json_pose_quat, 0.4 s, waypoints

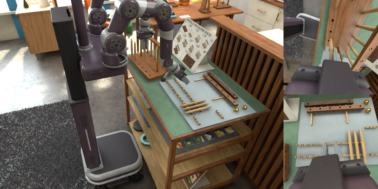R 485 -186 126, 65 1 -76, 10 -99 7, 22. L 352 168 207, 1 -1 -100, 99 12 0, 14. Base. Camera -145 -1156 908, 26 74 -62, 94 -34 -1
{"right": {"position": [0.485, -0.186, 0.126], "rotation": [0.017, 0.937, 0.060, 0.344], "gripper": 0.022}, "left": {"position": [0.352, 0.168, 0.207], "rotation": [0.007, 0.664, 0.748, -0.003], "gripper": 0.014}, "base": [0.000, 0.000, 0.000]}

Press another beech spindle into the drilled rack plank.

{"right": {"position": [0.484, -0.233, 0.120], "rotation": [0.027, 0.979, 0.029, 0.199]}, "left": {"position": [0.344, 0.238, 0.206], "rotation": [0.001, 0.662, 0.750, 0.004], "gripper": 0.000}, "base": [0.000, 0.000, -0.001]}
